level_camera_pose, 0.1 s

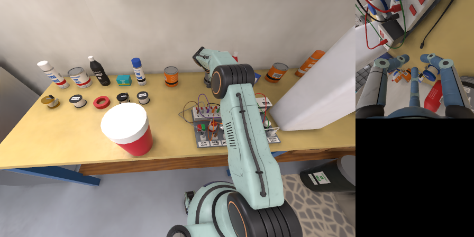R 305 508 604, 71 69 -15, -21 42 88, 28, tips 0 -22 147, 19 11 147, -19 11 147. Base. Head -5 55. Camera 639, 0 82 57, 100 0 0
R576627401571569485479542588028t500500500i500500500m500500500 B500500500 E500500

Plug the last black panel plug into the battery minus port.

R576630403573567487460557572028i501501500m499500500
